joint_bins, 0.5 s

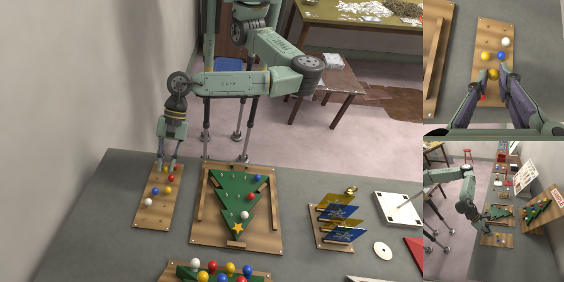R joints -23 92 91 114 122 77 -92, 728 -306 836, 52 -21 -83, -10 -98 19, 20. Torso joints 620. Camera 1128 -213 1392, -66 7 -74, 6 100 4

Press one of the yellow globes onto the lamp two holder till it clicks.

97 137 121 147 122 159 83 1 128
